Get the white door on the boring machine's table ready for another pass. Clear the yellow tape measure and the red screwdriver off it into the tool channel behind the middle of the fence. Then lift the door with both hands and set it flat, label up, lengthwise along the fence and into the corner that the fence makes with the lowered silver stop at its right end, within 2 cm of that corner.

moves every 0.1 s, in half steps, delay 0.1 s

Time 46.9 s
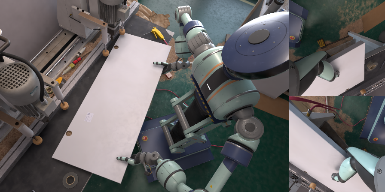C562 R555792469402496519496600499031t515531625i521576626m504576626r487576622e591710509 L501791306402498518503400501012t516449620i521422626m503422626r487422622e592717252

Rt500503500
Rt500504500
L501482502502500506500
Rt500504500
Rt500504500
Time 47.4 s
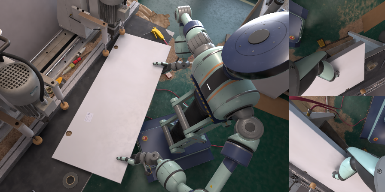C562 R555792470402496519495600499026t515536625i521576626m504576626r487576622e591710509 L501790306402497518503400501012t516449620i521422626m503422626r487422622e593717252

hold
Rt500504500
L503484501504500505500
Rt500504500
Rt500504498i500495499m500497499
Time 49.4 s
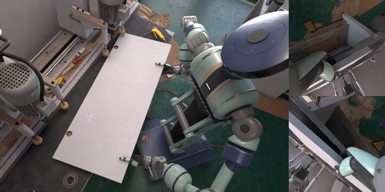C562 R559786468412456515458589515022t518555618i520591625m503591626r487587622e605723504 L506786305411456515542410487022t516450619i522414626m504411626r488413621e608734254

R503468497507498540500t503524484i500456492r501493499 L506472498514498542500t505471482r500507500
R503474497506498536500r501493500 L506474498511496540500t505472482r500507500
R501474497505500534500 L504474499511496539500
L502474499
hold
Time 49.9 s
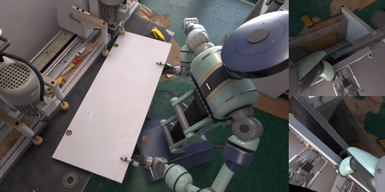C562 R560784468415448513451585518024t519556617i520595624m503595625r488590621e607725502 L507785305415449514549414483024t516449618i522411625m505408626r489409621e609735255

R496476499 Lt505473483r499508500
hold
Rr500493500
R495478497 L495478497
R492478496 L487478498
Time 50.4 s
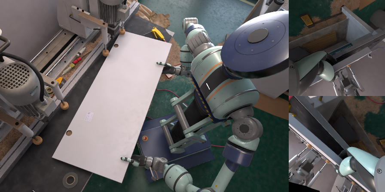C562 R560784468415449513451586517024t519556617i520595624m503595625r487591621e607725503 L507785305415449514548414483025t516449618i523410625m505407626r488409621e609735255

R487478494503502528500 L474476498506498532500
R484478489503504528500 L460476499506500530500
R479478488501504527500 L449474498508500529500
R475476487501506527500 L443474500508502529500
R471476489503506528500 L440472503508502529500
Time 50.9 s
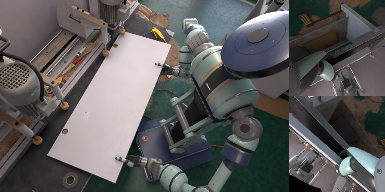C562 R557784466415450517453586519025t519556617i520596624m503596625r487591621e607726502 L497785305415450518547414481026t516449618i523410625m506406626r488408621e603735257

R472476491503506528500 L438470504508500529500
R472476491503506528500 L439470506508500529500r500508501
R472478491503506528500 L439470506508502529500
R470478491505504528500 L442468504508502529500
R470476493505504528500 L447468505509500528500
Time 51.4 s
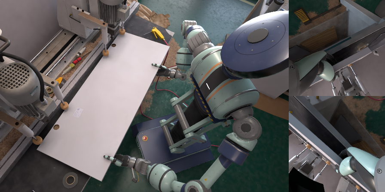C562 R550784464416451521455587522025t519556617i520596624m503596625r487591621e606729500 L481784307416451523545413478026t516449618i523409625m506406626r489407621e592733263

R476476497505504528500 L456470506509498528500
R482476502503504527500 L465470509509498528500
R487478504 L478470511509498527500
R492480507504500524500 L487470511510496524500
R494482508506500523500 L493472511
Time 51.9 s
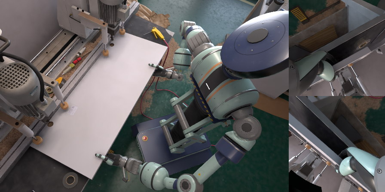C562 R546784464416452525456587522025t518556617i520596624m503596625r487591621e604730500 L472784309416452526543413479025t516448618i523409625m505406626r488408621e585733268

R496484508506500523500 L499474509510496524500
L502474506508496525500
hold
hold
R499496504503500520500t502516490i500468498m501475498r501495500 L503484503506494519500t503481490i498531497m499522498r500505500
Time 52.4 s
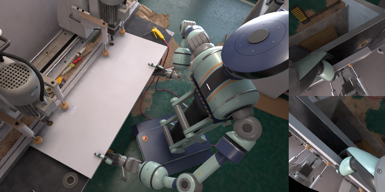C562 R545784464416452525457588522024t518556617i520596624m503595625r487591621e604729500 L471784310416452527543412479025t517448618i523410625m506406626r488408621e584733269

R499496504502500518500t500505497i500490501m500492500r500498500 L502484506506494517500t501494497i499510500m500508500r500502500
R497492505500498513500t500499500i500501500m500501500r500501500 L498482507504496513500t500501500i500499500m500499500r500499500e472504535
R496490508497498505500i500501500m500501500 L494480508504496505500
R494494508497500497500r500500501 L491484511499496498500t499503501i500502501m500501501r500500501
R494498508495500491500t500498501i500498501m500498501r500498501 L491490511497496492500i500504501m500503501
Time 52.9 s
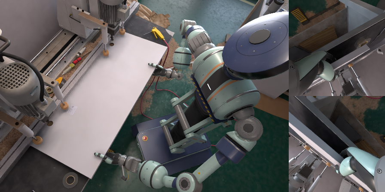C562 R545784465415454526458589519030t518556617i520601623m503600625r487596621e603729501 L471784310415455526542411481032t517448618i523402624m506400625r489402620e583732270

R496498508492500490500t500497501i500498501m500498501r500498501 L493488511494498489500t500504501i499505501m500504501r500503501
R498500507492500488500r501496501 L496488508494498487500
R499502504493500485500i500495502m501495501r501494501 L496490508494498487500t500502500i499508502m500506501r500506501
R499502504492500484500i501494502 L496492508493498485500i499510502m500508501r500507501
R500504506491500484500i501493502m501494501r501492501 L497494509493500485500i499511502m500508501r500508501
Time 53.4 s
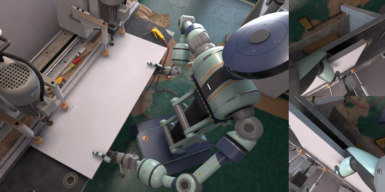C562 R543785466410468529471595513035t518553618i520603623m503603626r487600621e599723504 L468785312409469528529405488038t517452619i523400624m506398626r489400621e582729268

R502504506491500484500m500493500r501491501 L498494507492500484500i500511502m500508500r500508501
R503504503492500484500i500494501r500491501 L500496506492500484500i500511502
R507504502492500484500m500496499 L503496503493498485500
R516504499493500485500r500494500 L511498496496498489500i499508501
R525506494i500499500m500500499 L520498491497498492500
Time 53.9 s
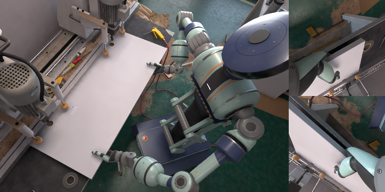C562 R542786466407482531483598505029t518553618i521597625m503596626r487595622e595717507 L468786312406483530516401495032t517452619i523405626m506404627r489406621e575718268

R532510489498498494500i500499500 L528502489i499509500
R542512486i499500500m500501499 L535508484m500502499r500503501
R547518484m499501498 L540514482
R549526484i499500500m499502497e518530485 L542522482r500503500
R546532485i500501500 L545530483i500510501m501502498r500503500
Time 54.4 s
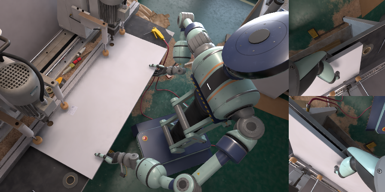C562 R548788463406484531485599504029t518553618i520597625m503595627r487594621e597719506 L473787310406485529514401495033t517452619i522404625m505404628r488404622e576716265

R540534487m499506496r500496500 L539534485i500510501m501500498
R537536490i501500500m499510496r500499500 L538538487
R533536491i501501499m499516497r500503500 L538542487i500506501m501495497r500499500
R525534494m500517498 L536542488m501492496r500496499
R519532494t500501499i500508498m500516499 L528540489i501502500m501488496r500495499
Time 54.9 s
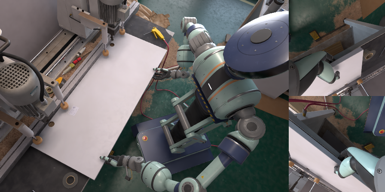C562 R555793460406483531483599504022t518552618i520588625m503589624r487592621e603725502 L481793306405486529513401495026t517452619i522411626m506411625r488410622e583720261

R521532493i500512498m500519499r500499500 L512528498i501501500m501488498r500493499
R523536494i499516498m499522499 L513528502i500497500m501487500r500491499
R525538494i499520497m499526498 L511524503t500501500i500495499m500491500r500497500
R527540493i498525496m499531498 L513522502m499496501r500502500
R533542491i498529494m499535496 L517522501r500504500
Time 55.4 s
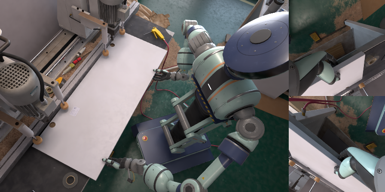C562 R555795460407479531480598506016t518550618i521580625m504582624r487591621e605728501 L482797305406485529515401495039t516458621i523409625m506397624r488403621e585724262

R540544489t500503499i497533494m498539496 L524522496t500494498i500501500m499503502r500504500
R555544482t500504498i497537492m498544494 L537520490t500491496m500506501r500503500
R545516483t501506497i500504499m500500501r500499500 L546506485t499500500i499503500m500506501r500503501
R552504478t501510495i501486504m501481504r500498500 L551500481i499503500m500505500r500503500
R548492480t500499500i502482506m501478505r500497500 L549492482t500499500i499503500m500503500r500503500
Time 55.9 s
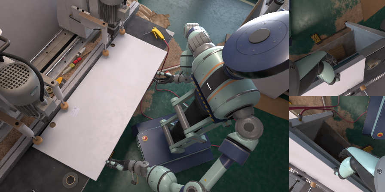C562 R564801456406485531485599504041t518551618i519606621m503610623r487590621e611732498 L489800301405485529514401496035t516457620i522411625m506403626r488409621e591726258

R537480485t498484505i501486504m501486502r500497500 L534478489t500510502i499503500m499503499r499503500
R525474492t497476506i501490502m501493501r500497500 L525472494t500518503i499503500r499503500
R515476495t498475505i500493501m501496500r500497500 L516474497t500522503i499503500m499502499r499503500
R511484496t499479502i500495500m500497500r500497500 L509480497t499520502i500503500m499502500r500503500
R508492499t500485501i500496500m500497500r500497500 L506488498t499514501i500503500r500503500
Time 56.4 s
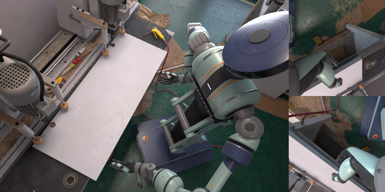C562 R569796453406486530486599504051t515526624i521589626m504595625r487586621e614730498 L494795299405486529514401496051t515476624i521415625m505407625r487413621e594722253

Rt500491500i500497500m500497500r500497500 Li500503500m500502500r500503500
Rt500495500i500497500m500497500r500497500 Lm500503500r500503500
Ri500497500m500497500r500497500 L503498503m500503500r500503500
Ri500497500m500497500 Li500501500m500503500
Ri500497500 Lm500503500
Ri500497500m500497500 Lm500503500
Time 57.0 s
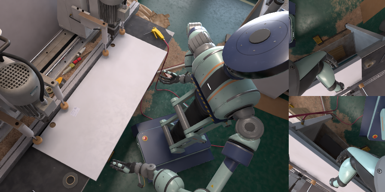C562 R570795453406486530486599504058t515514624i521583625m504590625r487581621e614730498 L495795299405486529514401496057t514487624i521419625m504411625r488418621e595721252

Lm500503500
Rm500497500 Lm500503500
R501500502m500497500 L501496502m500503500
R495500504m500497500 L497496503
R487500506m500497500 L492496507m500503500
R480498511m500497500 L487496511
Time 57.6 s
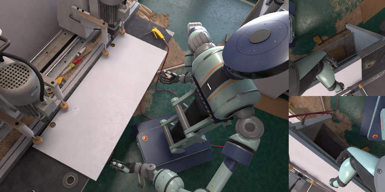C562 R569795453406486530486599504054t515514624i521581625m504585625r487581621e613730498 L494795299405486529514401496054t514487624i521419625m504416625r488418621e595721252

R477498514m500497500 L483494512m500502500
R479498513m500497500 L484494509
R482500510 L485496511
R486500509 L487498511
R488500508 L487496511500500500500
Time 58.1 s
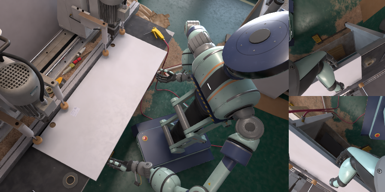C562 R564795456406486530486599504052t515514624i521581625m504581626r487581621e610728500 L490794301405486529513401496053t514487624i521419625m504419625r488418621e591721255

R487498511i501500500 L483492512e472502522
R483500512 L478492516m499497502r500499501e472504524
R477500514 L473490520m499496502
R473500515i502500501 L469490521m499494503
R473498515 L467488522m499492503r499496502
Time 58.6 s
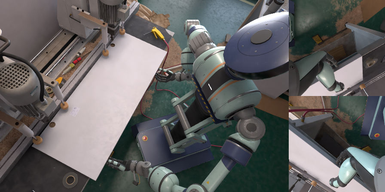C562 R563795457406488531488599503051t515514624i520579625m504580626r487581621e608727501 L489795302405488530512401496051t514487624i521419625m504424623r488421621e588720256

R473498515i502502501 L467488522m499491503r499495502
R475498515i502503501 L471488520m499490504r499494502
Ri503504501 L473488520m499489504r499493502
R477498514 Lm500488504r499492501
Ri503505502
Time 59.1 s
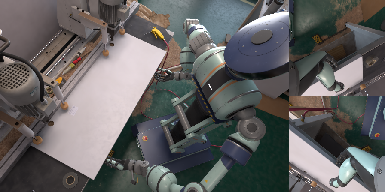C562 R561795458406488531489599503050t515514624i520577625m504580626r487581621e607726502 L486795303405488530511401496051t515487624i521419625m504423624r488421622e586720258

Ri503506502 Lm500488503r499493501
Lm499488503
R480498511i503508501 L484490516m499487503r499496501
R484498509i503509501 L487490513
R491498505 L495492510m499487502
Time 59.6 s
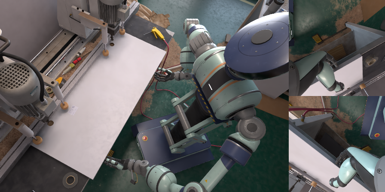C562 R561795458406488531489599503050t515514624i521577626m504580626r487581621e607726502 L486795303405488530511401496052t515487624i521419625m504421625r487416622e586720258

R506500500i503509501 L508492504r499498500
R523500492i503509500 L524494496
R542498482i501506500 L541494484r501503499
R559494474i498497499 L558494477m500506499r501504499
R568492469i497494499 L566490472m501510498
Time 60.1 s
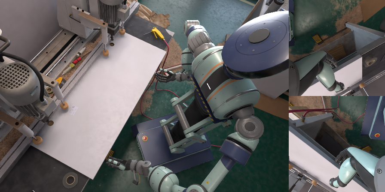C562 R567795455406486531487599504055t515514624i524587626m504580626r487581621e613729499 L492794301405487529513401496058t514487624i521419625m503408627r487416622e593720253

R564494470 L565488472m501509498
R547496478 L548492480
R529496486 L530494488m500502500
R515498495 L515496495
hold
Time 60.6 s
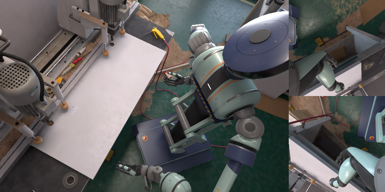C562 R579793449406486530486599504052t515514624i521580625m504580626r487581621e620731496 L503793295405486529513401496053t514487624i521419625m504418625r487418621e601718247

R503500501
hold
hold
hold
hold
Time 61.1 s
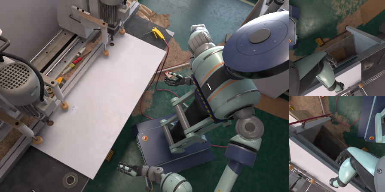C562 R579793449406486530486599504052t515514624i521580625m504580626r487581621e620731496 L504793295405486529513401496053t514487624i521419625m504419625r487418621e602718247

hold
hold
hold
hold
hold
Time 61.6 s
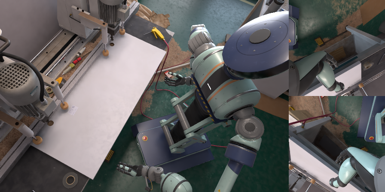C562 R579793449406486530486599504052t515514624i521580625m504580626r487581621e620731496 L504793295405486529513401496053t514487624i521419625m504419625r487418621e602718247

hold
hold
hold
hold
hold
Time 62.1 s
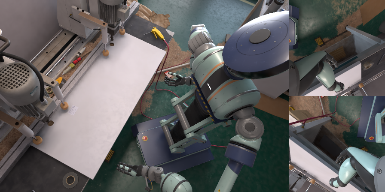C562 R579793449406486530486599504052t515514624i521580625m504580626r487581621e620731496 L504793295405486529513401496053t514487624i521419625m504419625r487418621e602718247

done
